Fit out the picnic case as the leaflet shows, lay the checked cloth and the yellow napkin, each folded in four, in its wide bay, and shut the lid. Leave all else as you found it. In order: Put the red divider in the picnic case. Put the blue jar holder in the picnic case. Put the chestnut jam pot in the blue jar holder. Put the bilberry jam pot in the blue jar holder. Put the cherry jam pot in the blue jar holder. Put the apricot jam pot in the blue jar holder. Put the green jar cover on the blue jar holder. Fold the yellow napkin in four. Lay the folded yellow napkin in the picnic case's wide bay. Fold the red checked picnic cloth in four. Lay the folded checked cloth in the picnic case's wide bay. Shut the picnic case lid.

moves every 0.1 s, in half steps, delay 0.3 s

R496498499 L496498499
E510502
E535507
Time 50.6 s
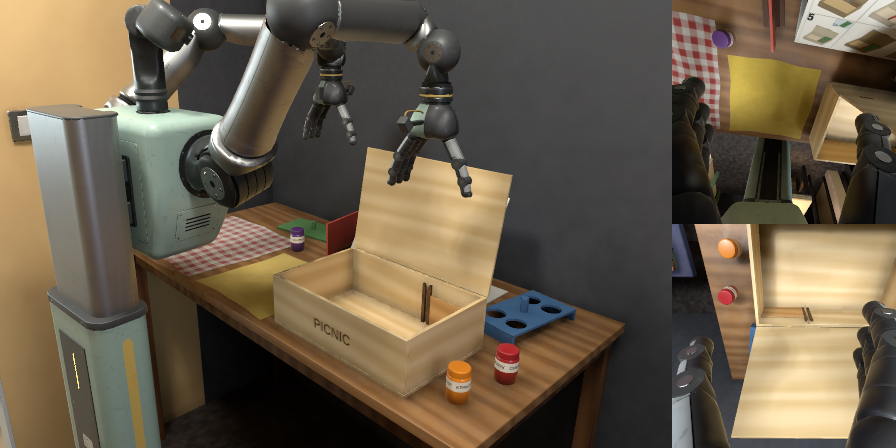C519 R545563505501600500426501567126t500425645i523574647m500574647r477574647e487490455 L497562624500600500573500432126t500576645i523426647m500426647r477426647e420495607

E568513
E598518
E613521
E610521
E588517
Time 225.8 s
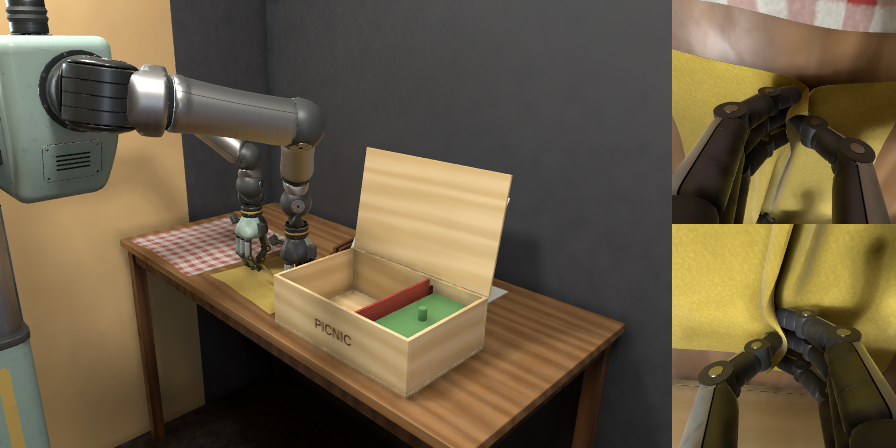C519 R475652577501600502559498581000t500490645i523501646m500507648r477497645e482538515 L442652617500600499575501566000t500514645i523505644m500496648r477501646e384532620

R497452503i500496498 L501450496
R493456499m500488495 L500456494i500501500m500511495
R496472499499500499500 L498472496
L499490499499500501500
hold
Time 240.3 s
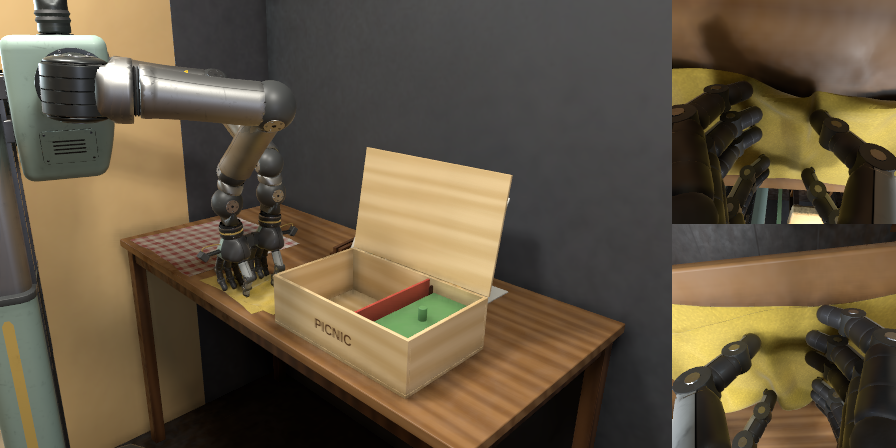C519 R437652580506599508434497575037t500471645i523536646m500526647r477525647e467531530 L454652595492600495566502425039t500532645i523466646m500474647r477474647e416531635

Rt500505500i500495500m500495500r500494500 L497502501t500495500i500504501m500505500r500505500
R502504496t500505500m500495500r500494500 Lt500495500m500505500r500505500
R502502496t500505500i500495500m500495500r500494500 L498504499t500495500i500505500m500505500r500505500
Rt500505500i500495500m500495500r500494499 Lt500495500i500505500m500505500r500505500
R501504498t500505500m500495500r500494500 Lt500495500m500505500r500505500
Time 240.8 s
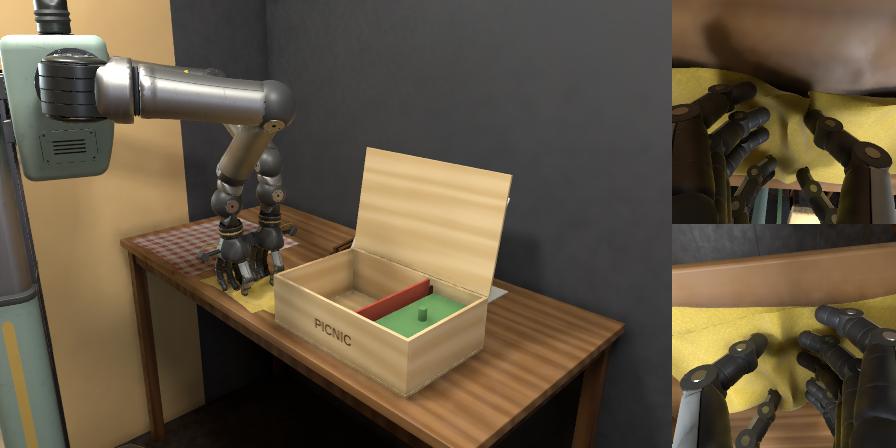C519 R437652580506599508434497575023t500478645i523534646m500519647r477517647e467531530 L453652595492600495566502425027t500526645i523469646m500481647r477481647e416531635

Rt500505500i500495501m500495500r500494500 L498502499t500495500i500505500m500505500r500505500
Rt500505500i500496501m500495500r500495500 Lt500495500m500505500r500505500
Rt500505500i500496501m500495500r500494500 Lt500495500i500505500m500505500r500506500
Rt500505500i500495500m500495500r500494500 Lt500495500m500505500r500506500
Rt500505500m500495500r500494500 L499504497t500495500m500505500r500506500
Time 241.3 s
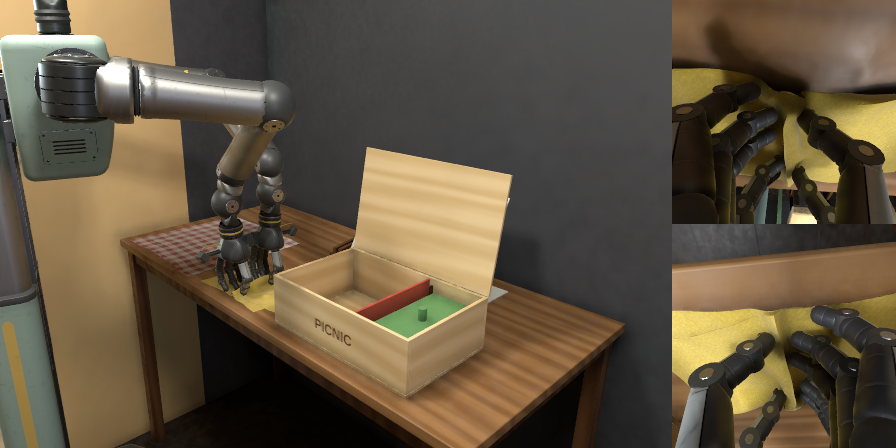C519 R437652580506599508434498575009t500485645i523530646m500512647r477508647e467531530 L453652595492600495566502425013t500519645i523473646m500489647r477489647e416531635

R500502496t500505500m500494500r500494500 Lt500494500i500504501m500505500r500506500
Rt500506499i500496500m500494499 Lt500494500m500505500r500506500
R499504497t500506499i500496500m500496499r500497499 Lt500494500i500504501m500506500r500506500
Rt500501499i500496500m500498499 L496502500t500493499i500505500m500506499
Rt500501499i500496500 Lt500498499i500506500r500503499
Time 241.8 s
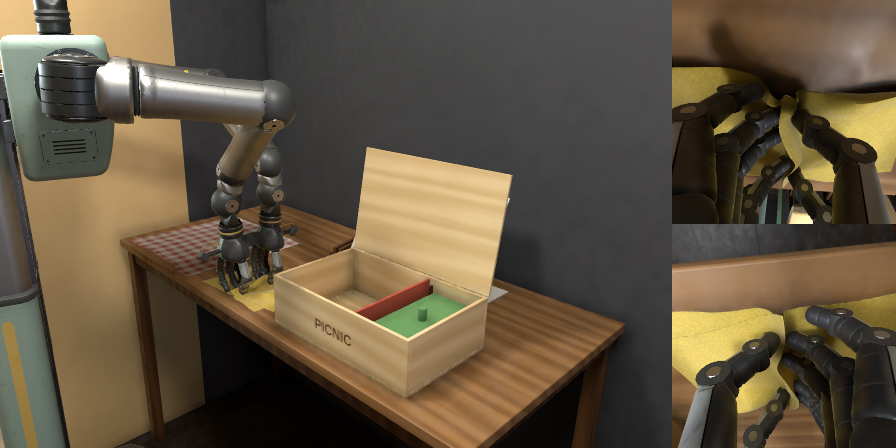C519 R437651580506599508434498575003t500488646i523526646m500509648r477502648e467531530 L454652595492600495566502425003t500515646i523475647m500494647r477496647e416531635

Ri500496500 L498504499i500506500m500502499
Ri500496500 Li500506500
Ri500496500 Li500506500
Ri500496500 L498502499i500506500
Ri500495500 Li500506500
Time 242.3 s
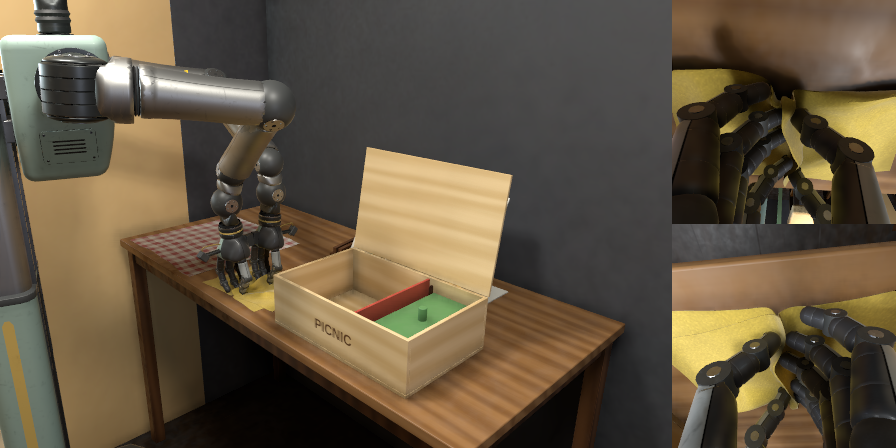C519 R437651580507599508434498575003t500488645i523522646m500509647r477501647e467531531 L453652595492600495566502425002t500515646i523481647m500495648r477499647e416531635

Li500506500
Ri500495500 Li500506499
R500502496i500495500 Li500506499
Ri500495500 Lt500494498i500503499m500504499r500503499
R499504497t500501500i500495500 L500504500t500489495i500504498m500506497r500505497
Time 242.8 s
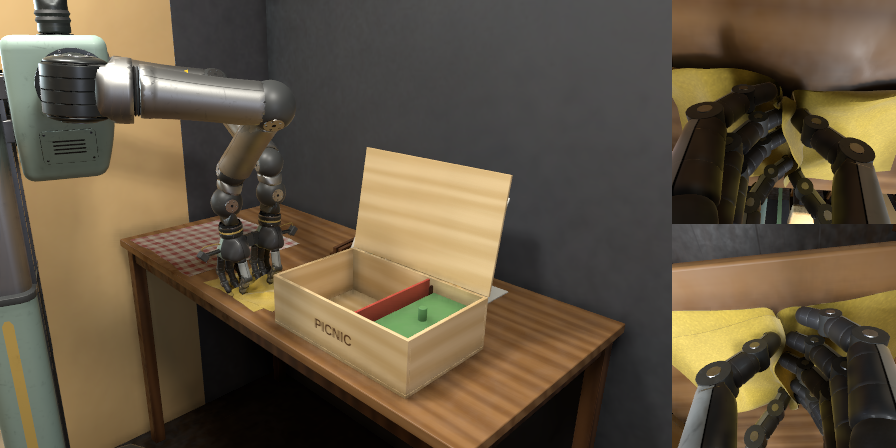C519 R437651580507599508434498575003t500488645i523518647m500508647r477501647e467531531 L453651595492600495566502425002t500515646i523486647m500495647r477499647e416531635

Ri500495500 Lt500484493i500506497m500508496r500508496
Ri500494500 L498502499i500507497m500509496
Ri500494500 Li500506498
Rt500502499i500499499m500498499 L499502502
Rt500507497i500497498m500496498r500497498 L499504502
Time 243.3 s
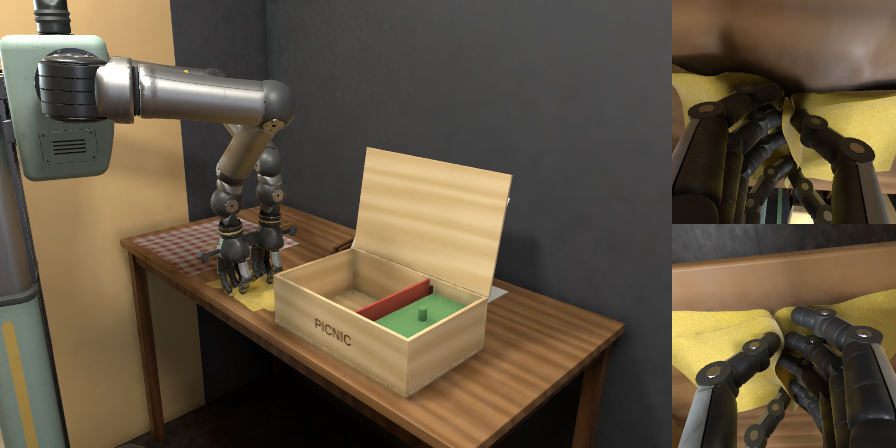C519 R437651580506599508434498575002t500488645i523514647m500508647r477501647e467531531 L453652594492600495565502424000t500513645i523489646m500495647r477501646e416531635

Rt500512495i500495498m500493498r500494498
R499502497t500514494i500494498m500492497r500493497
L499502502
hold
R497504496
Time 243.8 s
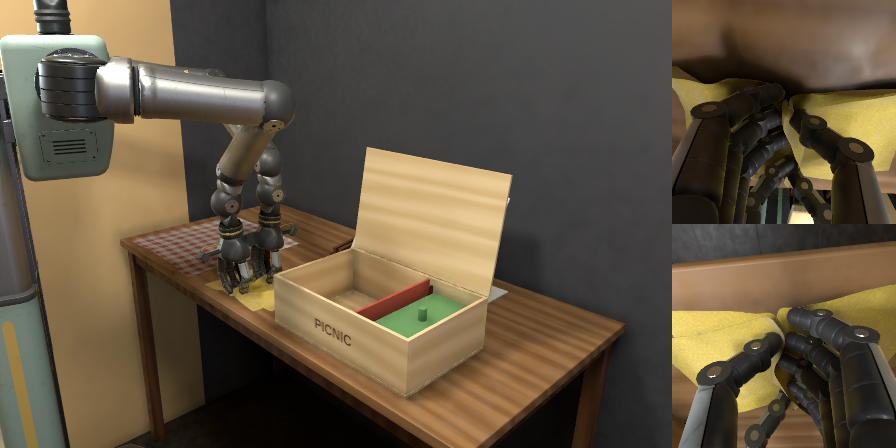C519 R437652580507599508434498575000t500490645i523510645m500508647r477498646e467531531 L453652594492600495565501424000t500513645i523490645m500495647r477502645e416531635

Ri500499500
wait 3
R496480498e505498489 L499480502499500502500
R498458499501500498500e510492478 L497460501496500503500
R500450500502500496500e509486482 L498450499496498503500
R498456499502500496500m500490496e508478488 L496456498498498504500
